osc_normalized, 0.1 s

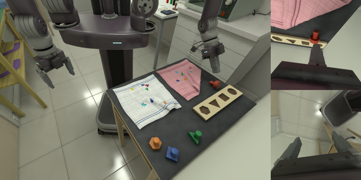R 299 -164 872, 1 0 -100, -87 50 -1, 94. L 179 563 864, 51 37 -78, -58 81 1, 0. Base. Camera 693 180 1256, -67 -2 -74, -6 100 2

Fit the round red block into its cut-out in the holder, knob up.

[0.000, 0.000, 0.000, 0.000, 0.000, 0.000, -1.00, 0.000, 0.000, 0.000, 0.000, 0.000, 0.000, 1.00, 0.000, 0.000, 0.000]
